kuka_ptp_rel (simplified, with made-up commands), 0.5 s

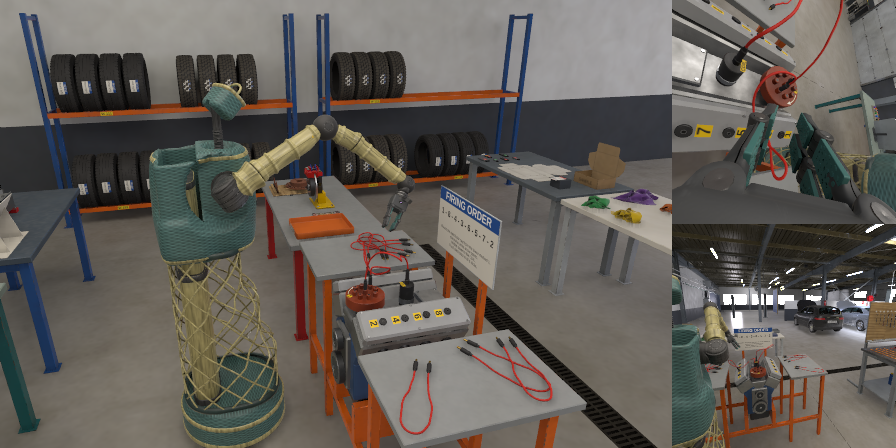R joints 122 -11 -12 75 -17 -85 100, 778 -305 282, -55 -53 -65, -83 24 51, 28. Torso joints 827. Base. Camera -27 -2282 1128, 25 90 -37, 96 -27 -1

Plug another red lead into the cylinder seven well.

PTP_REL {A1 0.51, A2 -0.75, A3 7.75, A4 1.15, A5 -5.95, A6 -0.65, A7 -19.84}
